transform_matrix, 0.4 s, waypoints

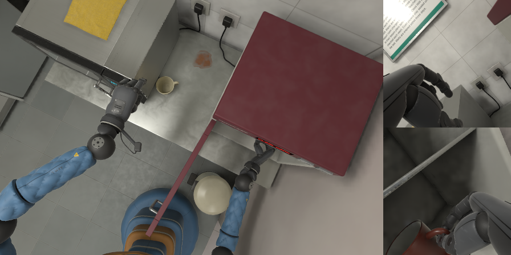R 698 -451 906, 93 19 -31, 19 -98 -2, 0, tips 21 39 123, 24 50 120, 6 36 97, -12 37 101. L 765 26 1177, 58 -9 -81, -79 18 -59, 20, tips 21 -18 124, 26 -75 125, 6 -35 96, -12 -36 101. Camera 587 -163 1896, 11 1 -99, 12 -99 0
right matrix: 0.308 0.190 0.932 0.698 0.037 -0.982 0.188 -0.451 0.951 -0.024 -0.309 0.906; gripper: 0.000; thumb: 0.021 0.039 0.123; index: 0.024 0.050 0.120; middle: 0.006 0.036 0.097; ring: -0.012 0.037 0.101
left matrix: -0.200 -0.789 0.581 0.765 -0.979 0.184 -0.088 0.026 -0.038 -0.587 -0.809 1.177; gripper: 0.020; thumb: 0.021 -0.018 0.124; index: 0.026 -0.075 0.125; middle: 0.006 -0.035 0.096; ring: -0.012 -0.036 0.101

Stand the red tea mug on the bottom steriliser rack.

right matrix: 0.305 0.188 0.934 0.697 0.033 -0.982 0.187 -0.451 0.952 -0.026 -0.306 0.892; thumb: 0.023 0.058 0.115; index: 0.023 0.037 0.113; middle: 0.006 0.036 0.099; ring: -0.012 0.036 0.102
left matrix: -0.200 -0.788 0.582 0.764 -0.979 0.183 -0.089 0.027 -0.036 -0.587 -0.809 1.177; gripper: 0.021; thumb: 0.021 -0.018 0.123; index: 0.026 -0.075 0.124; middle: 0.006 -0.036 0.095
